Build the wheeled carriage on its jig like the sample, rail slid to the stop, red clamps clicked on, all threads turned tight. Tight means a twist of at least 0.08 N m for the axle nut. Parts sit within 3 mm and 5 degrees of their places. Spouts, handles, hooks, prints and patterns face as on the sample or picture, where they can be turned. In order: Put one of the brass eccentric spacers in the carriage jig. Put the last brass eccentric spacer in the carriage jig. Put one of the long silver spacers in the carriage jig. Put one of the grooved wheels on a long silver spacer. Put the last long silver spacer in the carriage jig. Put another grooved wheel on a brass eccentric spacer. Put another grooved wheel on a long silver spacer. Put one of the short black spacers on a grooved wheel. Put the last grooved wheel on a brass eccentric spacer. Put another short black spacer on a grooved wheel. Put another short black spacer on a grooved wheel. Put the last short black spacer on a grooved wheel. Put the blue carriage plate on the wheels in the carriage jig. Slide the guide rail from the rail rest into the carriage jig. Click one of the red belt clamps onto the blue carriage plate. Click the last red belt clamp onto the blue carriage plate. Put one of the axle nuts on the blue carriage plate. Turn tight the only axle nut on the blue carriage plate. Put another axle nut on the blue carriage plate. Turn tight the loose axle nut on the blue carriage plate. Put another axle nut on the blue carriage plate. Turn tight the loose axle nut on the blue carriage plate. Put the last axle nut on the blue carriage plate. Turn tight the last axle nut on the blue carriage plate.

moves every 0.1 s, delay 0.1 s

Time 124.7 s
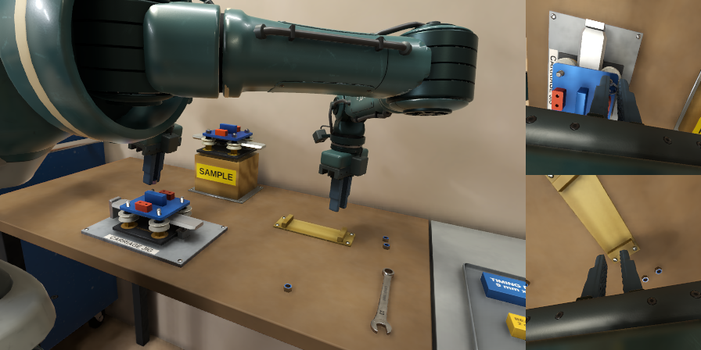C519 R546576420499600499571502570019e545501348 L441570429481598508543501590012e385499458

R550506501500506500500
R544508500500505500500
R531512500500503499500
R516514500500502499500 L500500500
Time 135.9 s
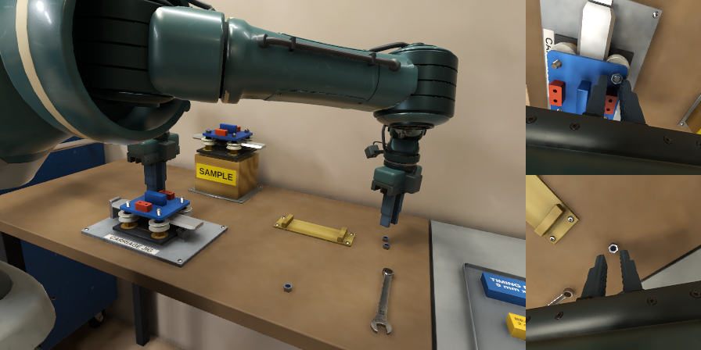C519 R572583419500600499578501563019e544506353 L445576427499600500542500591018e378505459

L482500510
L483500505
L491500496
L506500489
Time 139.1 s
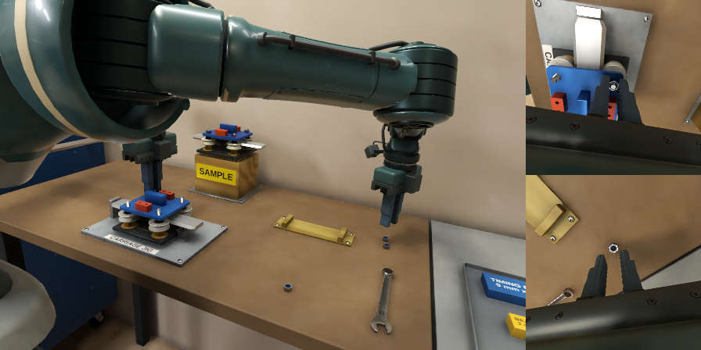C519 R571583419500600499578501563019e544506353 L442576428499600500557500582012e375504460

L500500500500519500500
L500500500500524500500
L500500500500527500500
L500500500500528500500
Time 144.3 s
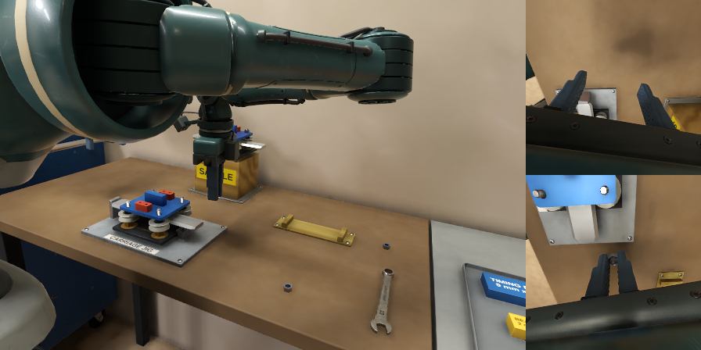C519 R474570413500600499521501598012e538501371 L406558457500600499563501577071e330493453

R443495494500488500500e466498544
R443495494500488500500e461498543
R445495495500489500500e459499539
R448497495500489501500e459503533
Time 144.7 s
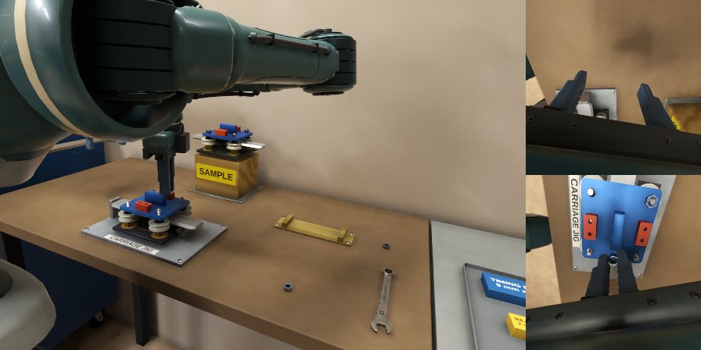C519 R450568412500600499503501600012e524501390 L406558457500600499563501577071e331493453

R455501496500490501500e463503526 L500500500
R470508497500494501500
R484514499500497500500
R495511500
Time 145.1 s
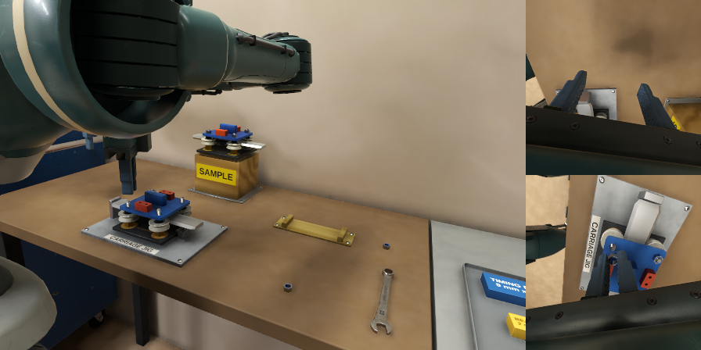C519 R434569411499600499492501600012e509502402 L405558457500600499563501577071e331492453

R499504500
hold
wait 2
R500502500
R501503500
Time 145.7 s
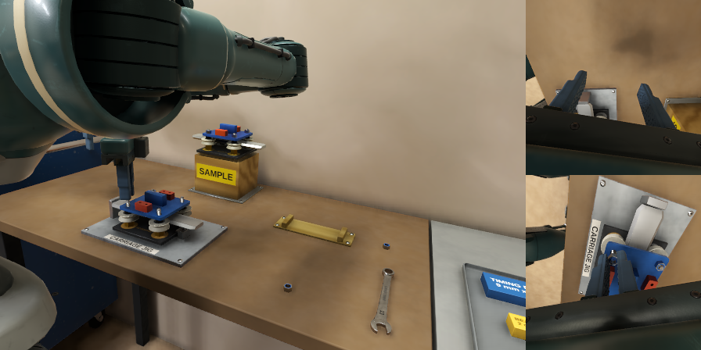C519 R433571411499600499491501600012e507504403 L406558457500600499564501577071e331492453

R501504500
R500505500
R500506501
R500506500
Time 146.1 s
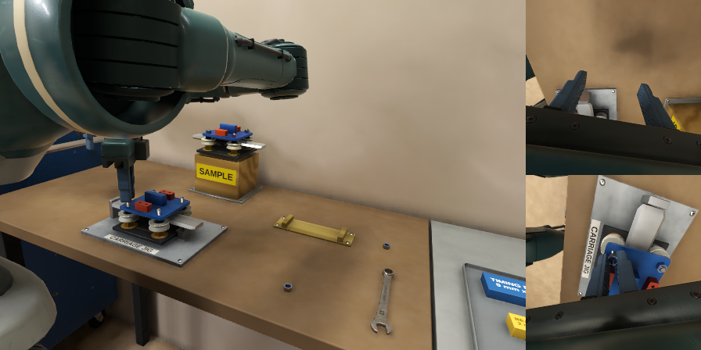C519 R433573411499600499491501600012e507505403 L406558457500600499563501577071e331492453

R501503500500500500500
hold
hold
R501502500500517500500
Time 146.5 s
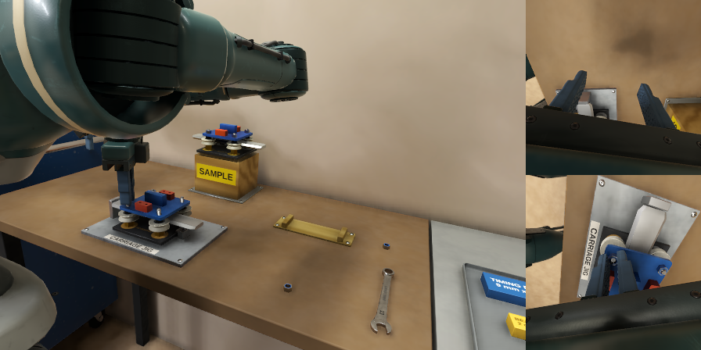C519 R433574411499600499491501600012e508506402 L405558457500600499563500577071e331492453

R501502500500533500500
R501502500500541500500
R501502500500538500510
R501502500500525500506
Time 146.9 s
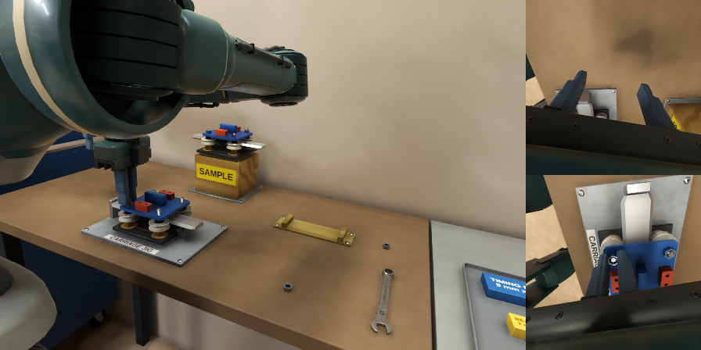C519 R433574411499600500536501593012e508508402 L405558457500600499563501577071e331492453

hold
hold
R499500500500499500500
R500500500500495500500
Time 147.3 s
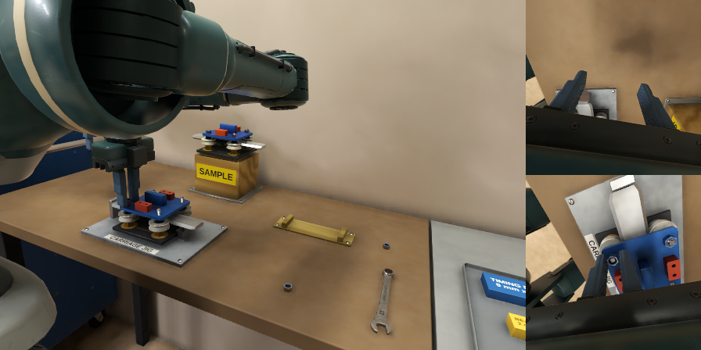C519 R433574411499600500549501587018e508509402 L406558457500600499564501577071e331492453

R499500500500491500500
R493501499500493500500
R490502498
R502502494
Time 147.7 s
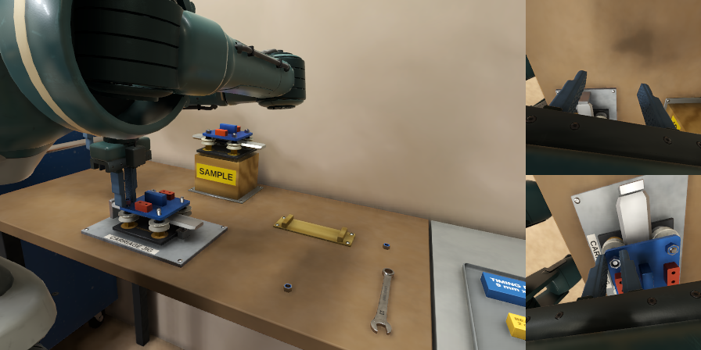C519 R431575411499600500541501591019e507509402 L406558457500600499563501577071e331492453

R514501491
R516501496
R509501504
R494500511
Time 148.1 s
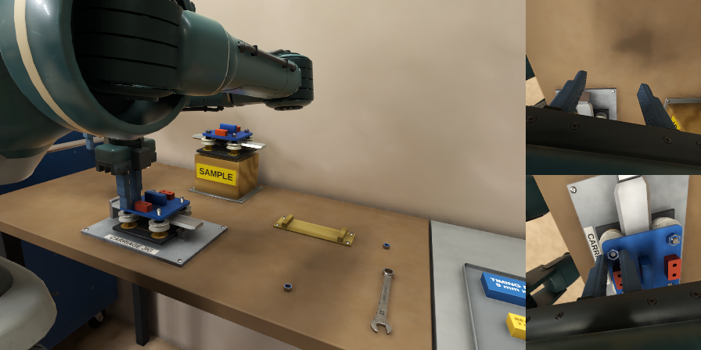C519 R435575410499600500541501591018e510509401 L406558457500600499564501577071e331492453

R482500510
R483500505
R492499496
R507500489
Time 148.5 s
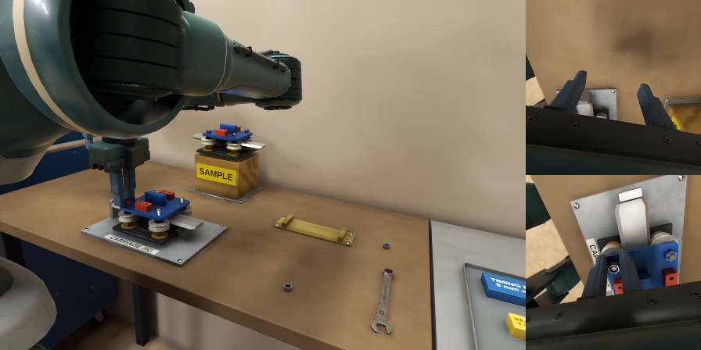C519 R430575412499600499541501591018e506510403 L405558457500600499563501577071e331492453

R518500490
R517500496
R508500504
R493500510
